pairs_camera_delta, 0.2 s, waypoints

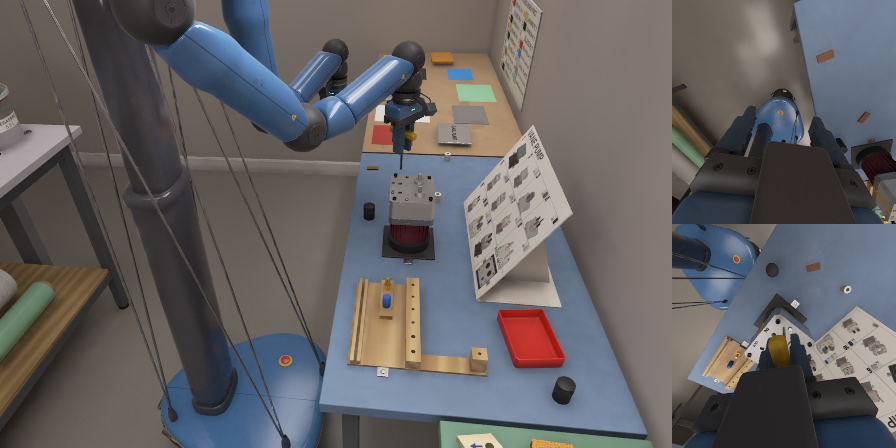R 168 -196 1229, 2 80 60, 73 -42 54, 19. L 4 -322 1548, 2 81 58, 82 32 -48, 77. Base. Camera 1650, -3 -81 -59

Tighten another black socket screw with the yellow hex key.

R: position x=-8 y=+1 z=+1 rotation rx=-0.7 ry=-21.5 rz=-15.5 grip=-19 | L: position x=+0 y=+0 z=+0 | base forward=+0 left=+0 turn_left=+0.0
